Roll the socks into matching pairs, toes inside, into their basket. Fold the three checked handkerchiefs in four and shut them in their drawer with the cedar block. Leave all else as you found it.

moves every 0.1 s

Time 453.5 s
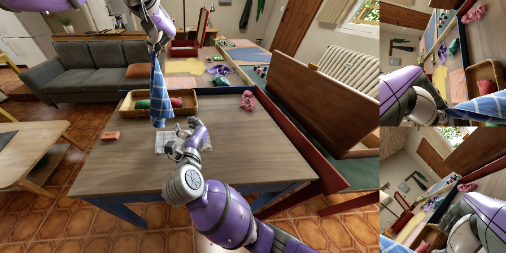C545 R496577330451521585587500550034t515522624i521571625m504571625r487572622e555606249 L473529356448574543432495427000t512458625i520451625m504451626r487453622e419494278 E495545

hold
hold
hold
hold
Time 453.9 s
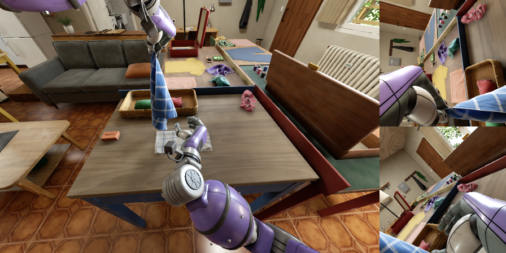C545 R496577330451521585587500550034t515522624i521571625m504571625r487572622e555606249 L473529356448574543432495427000t512458625i520451625m504451626r487453622e419494278 E495545

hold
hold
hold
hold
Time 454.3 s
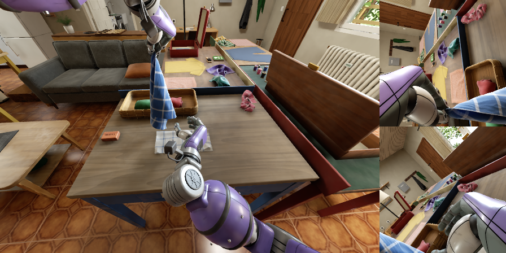C545 R496577330451521585587500550034t515522624i521571625m504571625r487572622e555606249 L473529356448574543432495427000t512458625i520451625m504451626r487453622e419494278 E495545

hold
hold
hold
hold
